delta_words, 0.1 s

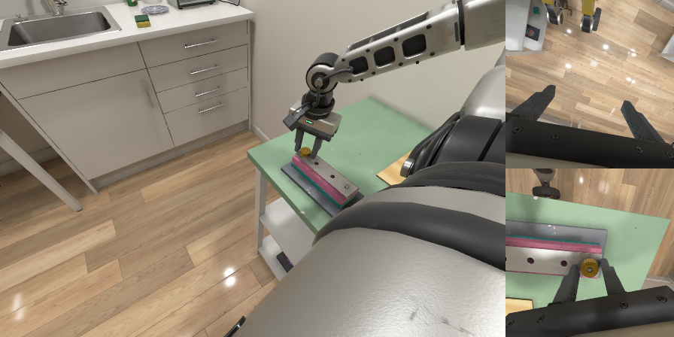R 141 416 430, 0 100 0, -81 0 58, 36. L -355 127 23, 0 100 0, -74 0 -67, 110. Base. Head -42 49. Camera 489, 0 75 66, 100 0 0

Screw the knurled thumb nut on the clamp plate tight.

R right 0 ccw 28 L right 0 B500500500
